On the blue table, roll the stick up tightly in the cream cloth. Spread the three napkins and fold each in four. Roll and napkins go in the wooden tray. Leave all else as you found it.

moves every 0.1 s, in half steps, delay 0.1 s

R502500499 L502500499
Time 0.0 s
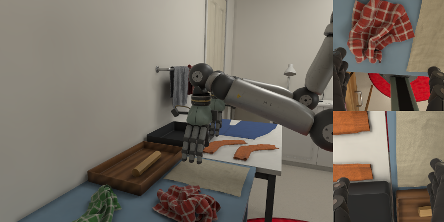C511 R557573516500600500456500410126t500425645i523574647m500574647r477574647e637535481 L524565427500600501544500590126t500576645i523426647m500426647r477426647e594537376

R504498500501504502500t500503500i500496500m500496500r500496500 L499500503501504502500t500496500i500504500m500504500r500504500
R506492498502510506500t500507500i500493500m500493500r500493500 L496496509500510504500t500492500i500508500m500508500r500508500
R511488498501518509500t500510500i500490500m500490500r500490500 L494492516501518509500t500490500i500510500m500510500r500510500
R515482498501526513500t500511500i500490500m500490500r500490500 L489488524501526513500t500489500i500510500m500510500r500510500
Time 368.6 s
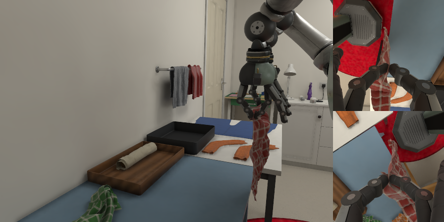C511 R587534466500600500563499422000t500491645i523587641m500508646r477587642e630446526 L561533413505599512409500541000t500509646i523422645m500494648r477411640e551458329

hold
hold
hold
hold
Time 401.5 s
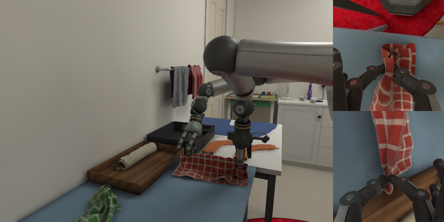C511 R524598499475583449463444426000t500490645i523577645m500506648r477578645e614514541 L572597466505599509456510411000t500509645i523416643m500492647r477423645e535496401

R517528533498500502500 L517528531
R517528531498500500500 L516528529
R516524525 L516524525
R512516520 L512518520
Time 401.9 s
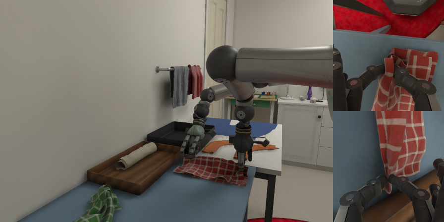C511 R527604506474582448463442427000t500490645i523577645m500506648r477578645e617517543 L575603473505599509456510411000t500509645i523416643m500492647r477423645e538501408

R509510514 L509512514e510498518
R506508509 L506506507e506494511
L502502502e503498503
hold
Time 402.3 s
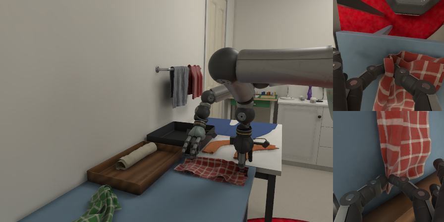C511 R529605508474582448463442427000t500490645i523577645m500506648r477578645e618517543 L577604475505599509456510411000t500509645i523416643m500492647r477423645e540501411

hold
hold
R503500497 L502502498
hold
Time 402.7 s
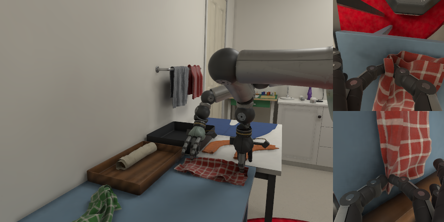C511 R529605508474582448463442427000t500490645i523577645m500506648r477578645e618517544 L577604475505599509456510411000t500509645i523416643m500492647r477423645e540501411

hold
L501502496
hold
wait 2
R500500498502500500500t500510495i500503499m500484491r500502499 L502504500502500500500t500491496i500497498m500515493r500497499
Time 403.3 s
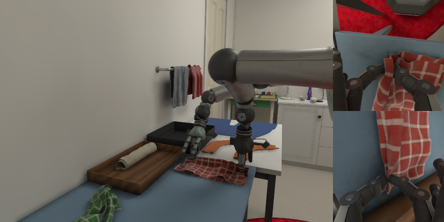C511 R529605508474582448463442427000t500490645i523577645m500506648r477578645e618517544 L577604475505599509456510411000t500509645i523416643m500492647r477423645e540501411

R500500498504500499500t500502498i500511494m500495496r500512493 L502506502503500497500t500499498i500490493m500505497r500488494
R502500498505500497500t500493499i500516491m500508498r500516491 L502504502505500497500t500508499i500483488m500493499r500481489
R502498500507500496500t500489500i500518489m500512499r500521487 L503502503507500496500t500512500i500484489m500489500r500482488
R502496500509500496500t500488500i500516489m500514500r500515489 L506502509509500496500t500512500m500487500r500487491
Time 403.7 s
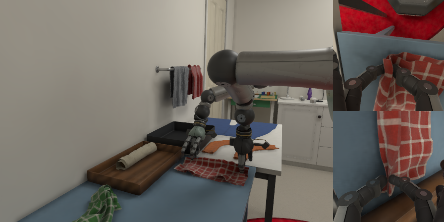C511 R529605509476584452462446425007t500486644i523592637m500511646r477592637e617516543 L577605476507599513457515411007t500514644i523406636m500488646r477407637e539503409

R504496499509500496500t500493501i500511492m500509501r500510492 L509502512509500496500t500508501i500496497m500492501r500491492
R505498503511500496500 L510500516507500496500t500503500i500495495r500494495
R505496505511500494500 L512500520507500496500
R505492505513500493500 L513498522509500496500i500497497
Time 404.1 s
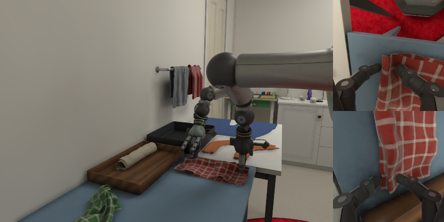C511 R529604510479588458460453421023t500479645i523602630m500519646r477602630e615513542 L579605480510598519457521412022t500521645i523401632m500481647r477398629e538505408

R505490505513500493500 L510496520509500496500i500498498
R504484501515500493500e481468486 L509486514
R502474502517500492500 L508472509
R502460498517500492500 L502456502497500503500
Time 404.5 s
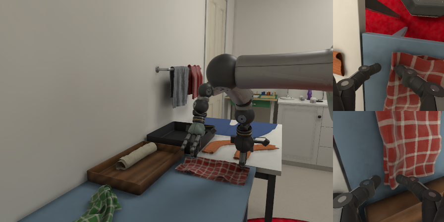C511 R530600511484593468458465416023t500479645i523601630m500519646r477602629e612507540 L581601484512597523458526413022t500520645i523402633m500480647r477397629e538504408

R501456494515500493500 L499452496491500504500i500497498
R499470494509500496500 L501468496493500504500
Li500496496
hold
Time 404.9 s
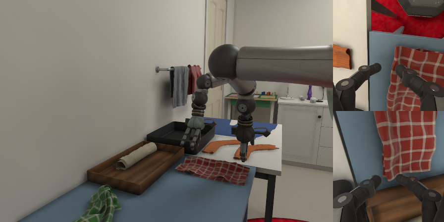C511 R530594511487596475457472414023t500479645i523601630m500519646r477602629e609502538 L581594484509598518457521412022t500520645i523400631m500480647r477397629e540499411

R500500498
hold
hold
R501500496
R499500494
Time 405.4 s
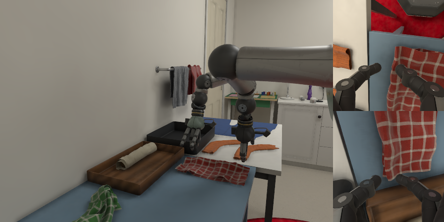C511 R530594511487596475457472414023t500479645i523601630m500519646r477602629e609502538 L581595484509598518457521412022t500520645i523398629m500480647r477397629e540499411

R499500494
hold
hold
R503496497501506496500t500498500m500502500 L494494493498494498500t500503500m500498500
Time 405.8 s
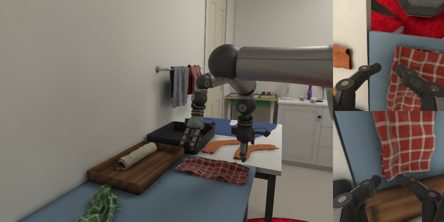C511 R529594510487596475457472414023t500479645i523601630m500519646r477602629e609502538 L581595484509598518457521412022t500520645i523398629m500480647r477397629e540499411

R508490498501512494500t500494500m500506500 L486488484497488497500t500506500m500494500
R512484499502520489500t500491500m500509500 L479482476494482493500t500510500m500491500
R516482501501526485500t500490500m500510500 L473478471492476491500t500510500m500490500e485482468
R516482499501528485500 L469478472492474491500t500508500
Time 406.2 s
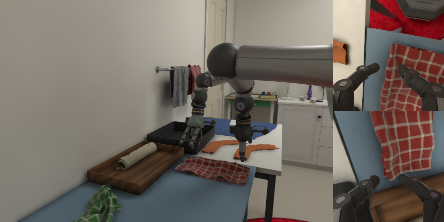C511 R531591511491597477445476420034t500474645i523601630m500525647r477602629e609501537 L577591480511598516468519407034t500526645i523398629m500474647r477397629e537496406

R516486497501528485500 L469482472492474490500
R515490495499528486500 L470488474492474490500
R517496492499528488500e494488493 L470496474494472491500
R516500490498528490500e500482498 L470500474496472491500
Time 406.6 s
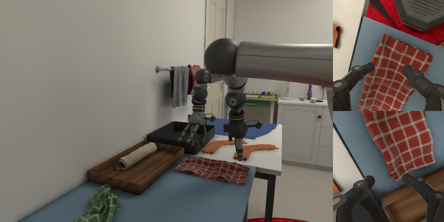C511 R535588510496597478427482434045t500468645i523601630m500531647r477602629e608500537 L570588475515598513489515402045t500532645i523398629m500469647r477397629e534496398

R516500488494528491500 L469502470498470490500
R518502488492528491500 L467502468498470490500
R517502486492528491500 L465504469498470490500
R517502484494528493500 L465504471498470490500
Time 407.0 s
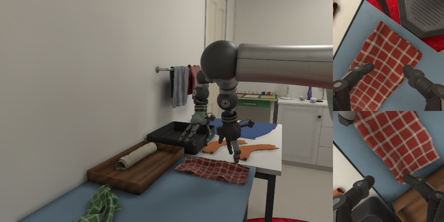C511 R538588508498597474414485452045t500468645i523601630m500531647r477602629e610500539 L563588468520597515512513402046t500533645i523398629m500469647r477397629e531499387

R517502484494528493500 L468504472498470490500
R519502484492528491500 L470504476500470490500
R519502484492528491500 L469504478500470490500
R517502482494528493500 L472504483498470490500e493504469
